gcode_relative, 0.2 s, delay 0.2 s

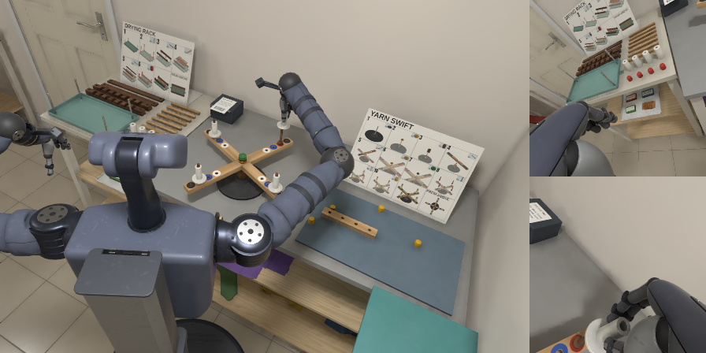R 678 -331 243, 0 1 -100, 97 -23 0, 14, tips 15 33 124, 24 61 125, 6 61 125, -10 43 56, -22 42 51. L 380 373 242, 0 0 -100, -100 0 0, 96, tips 15 12 123, 21 -106 124, 4 -106 125, -13 -107 122, -28 -104 102. Base. Camera -444 -218 1009, 72 -4 -69, 1 -100 7

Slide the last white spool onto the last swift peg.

T1 G91 G1 X0.4 Y0.2 Z0.2 A0.0 B0.0 C0.0 S0.5
